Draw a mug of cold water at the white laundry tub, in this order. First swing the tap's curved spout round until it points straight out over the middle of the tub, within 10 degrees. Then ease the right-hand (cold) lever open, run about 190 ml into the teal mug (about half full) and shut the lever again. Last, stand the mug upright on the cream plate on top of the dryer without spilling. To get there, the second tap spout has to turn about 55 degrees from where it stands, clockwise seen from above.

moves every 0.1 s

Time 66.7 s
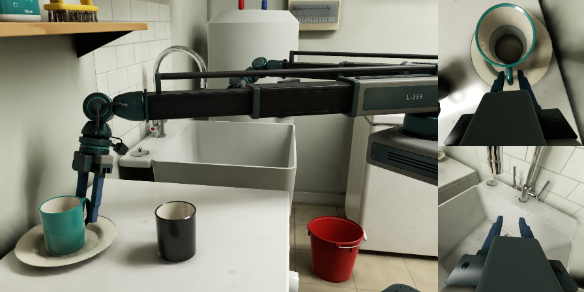C518 R493573620422554467461500592036e564539628 L427599432487594470409501542029e460539457

hold
hold
L502497500
L503497502500500501500
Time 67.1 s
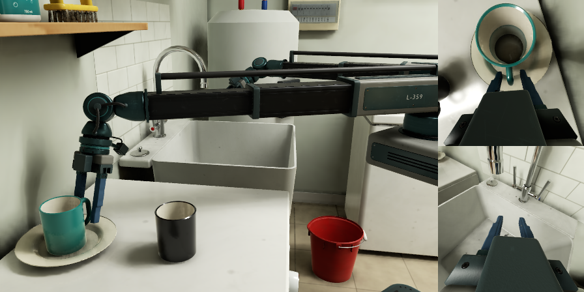C518 R493573620422554467461500592036e564539628 L427599432487594469409501542040e460539457

L505495507497500502500
L507491512493500504500
L510489519491500504500
L513489527492500504500
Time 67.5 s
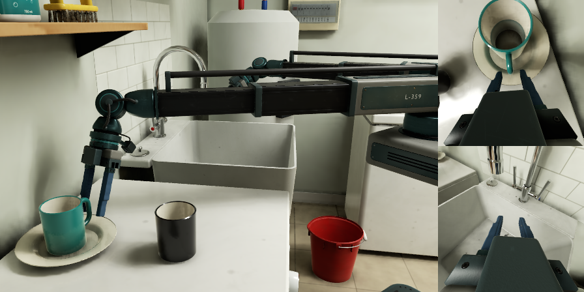C518 R493573620422554467461500592036e564539628 L429597438483591462409500542040e465539466

L516490531493500504500
L517491531495500503500
L515493528496500502500
L512495521497500501500
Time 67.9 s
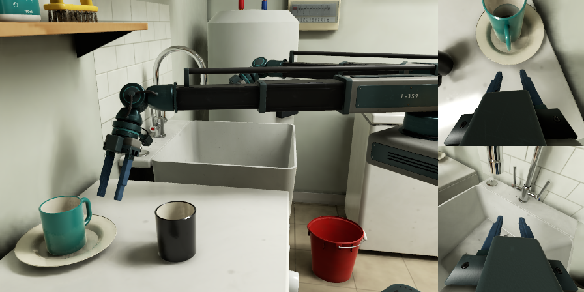C518 R493573620422554467461500592036e564539628 L436594451479586454409500542040e474539482

L509496514
hold
hold
hold
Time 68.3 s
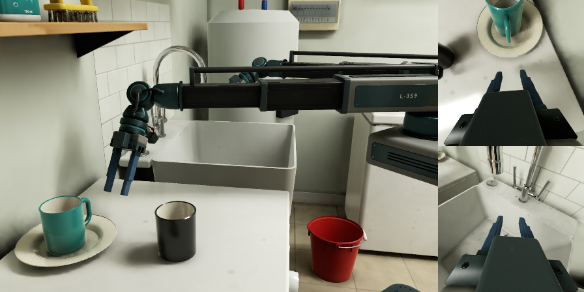C518 R493573620422554467461500592036e564539628 L437593455479586453409500542040e477539486

hold
hold
hold
L502497500
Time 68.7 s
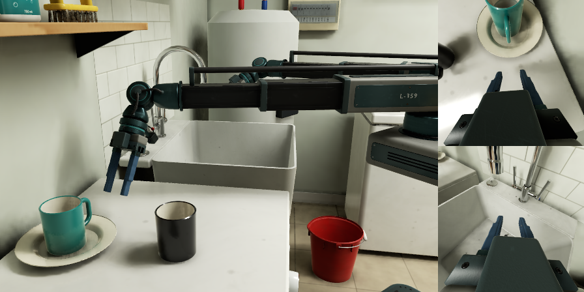C518 R493573620422554467461500592036e564539628 L437593455479586453409500542040e476539486

hold
hold
hold
hold
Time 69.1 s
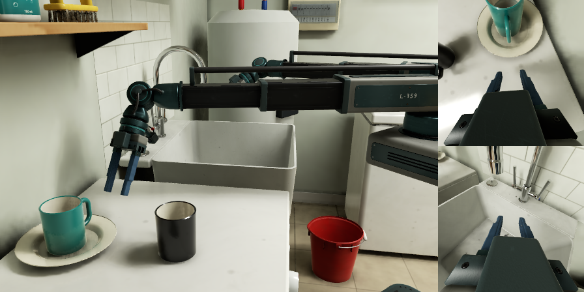C518 R493573620422554467461500592036e564539628 L438593455479586453409500542040e477539486

hold
hold
hold
hold
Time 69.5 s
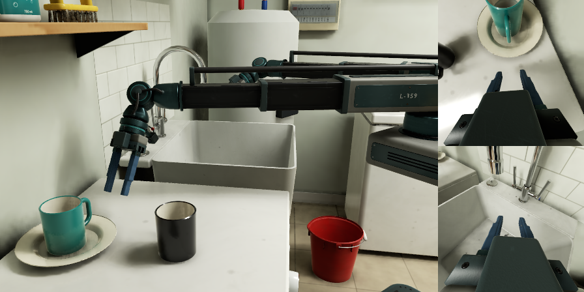C518 R493573620422554467461500592036e564539628 L438593455479586453409500542040e477539486

done
